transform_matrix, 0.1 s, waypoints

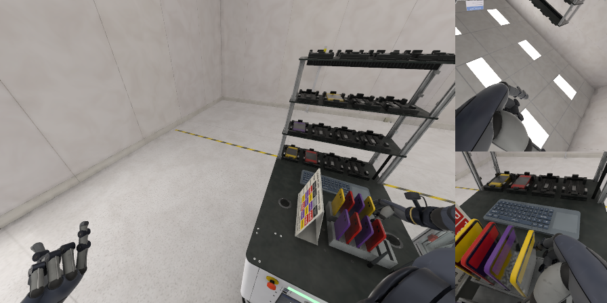R 294 -722 87, 34 51 -79, 70 -70 -15, 72, tips 15 -12 123, 15 105 124, 6 44 74, -10 40 66, -21 39 60. L 405 244 351, 83 11 55, 14 91 -39, 72, tips 15 12 123, 15 -106 123, 6 -44 74, -10 -41 66, -22 -39 59. Base. Head -20 34. Camera 133 -31 681, 77 -28 -57, -34 -94 0
right matrix: 0.632 0.699 0.336 0.294 0.501 -0.698 0.511 -0.722 0.591 -0.154 -0.792 0.087; gripper: 0.072; thumb: 0.015 -0.012 0.123; index: 0.015 0.105 0.124; middle: 0.006 0.044 0.074; ring: -0.010 0.040 0.066; little: -0.021 0.039 0.060
left matrix: 0.545 0.137 0.827 0.405 -0.395 0.912 0.109 0.244 -0.740 -0.386 0.551 0.351; gripper: 0.072; thumb: 0.015 0.012 0.123; index: 0.015 -0.106 0.123; middle: 0.006 -0.044 0.074; ring: -0.010 -0.041 0.066; little: -0.022 -0.039 0.059
base: 0.000 0.000 0.000
head: -0.351 0.601

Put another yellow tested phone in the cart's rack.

right matrix: 0.626 0.705 0.335 0.294 0.504 -0.693 0.516 -0.723 0.595 -0.154 -0.788 0.087; gripper: 0.071; thumb: 0.015 -0.011 0.123
left middle: 0.006 -0.044 0.073; ring: -0.010 -0.040 0.065; little: -0.021 -0.039 0.059
